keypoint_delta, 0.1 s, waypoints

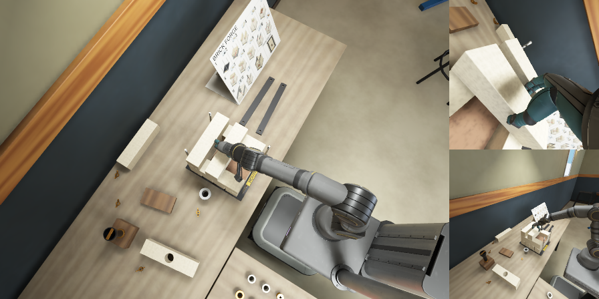R 11 1039 288, 11 97 20, -86 0 51, 56, tips 13 6 105, 18 74 105, 3 74 106. Base. Camera 1243, 0 96 27, 100 0 0

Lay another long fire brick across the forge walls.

R499501500524498488480500512t500487499i500513499m500513499 B500501500
